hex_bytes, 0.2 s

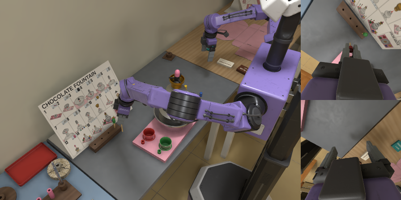R 326 945 1326, 0 100 0, -20 0 98, 94. L -138 957 833, -24 97 2, 6 0 100, 14. Base. Camera 1116, 0 71 71, 100 0 0

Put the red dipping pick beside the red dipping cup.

8008008008008008000006047937467AB82895AFFF800800800
